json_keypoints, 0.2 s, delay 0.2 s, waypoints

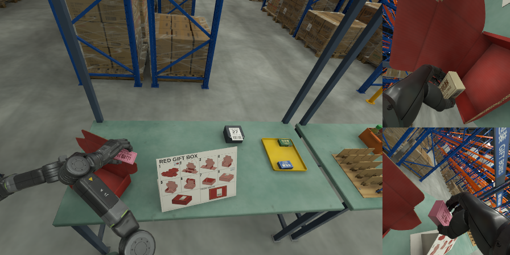R 569 -199 352, 41 -26 -87, 90 0 43, 45, tips 15 17 124, 21 77 125, 4 77 126, -13 71 121, -27 73 109. L 546 36 162, 12 37 -92, -98 20 -5, 49, tips 15 -14 125, 21 -78 125, 5 -78 125, -13 -78 122, -27 -75 109. Base. Camera 180 -547 1014, 69 13 -71, 27 -96 9
{"right": {"points": [519.3, -168.1, 456.9, 539.5, -199.0, 338.2, 597.9, -198.9, 365.7], "thumb": [15.1, 17.2, 124.1], "index": [21.1, 76.6, 125.3], "middle": [4.4, 76.9, 125.6], "ring": [-12.8, 70.6, 120.8], "little": [-27.2, 72.9, 109.1]}, "left": {"points": [530.9, -8.9, 272.1, 512.1, 42.5, 160.0, 579.3, 29.2, 163.5], "thumb": [14.8, -14.5, 124.6], "index": [21.1, -78.0, 125.4], "middle": [4.6, -78.0, 125.4], "ring": [-12.8, -77.9, 122.2], "little": [-27.4, -75.0, 109.3]}, "base": [0.0, 0.0, 0.000]}

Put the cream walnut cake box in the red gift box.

{"right": {"points": [519.9, -167.4, 457.2, 546.0, -198.4, 341.5, 591.4, -198.3, 362.5], "thumb": [16.0, 33.2, 121.3], "index": [21.0, 66.1, 124.1], "middle": [3.9, 71.3, 124.3], "little": [-27.3, 72.7, 109.1]}, "left": {"points": [550.7, -26.2, 235.0, 530.8, 27.2, 126.1, 583.9, 20.6, 126.3], "thumb": [14.2, -32.5, 121.6], "index": [20.7, -69.0, 123.7], "middle": [3.8, -71.9, 123.8], "ring": [-12.5, -75.8, 121.1], "little": [-27.5, -74.8, 109.3]}, "base": [0.0, 0.1, 0.000]}
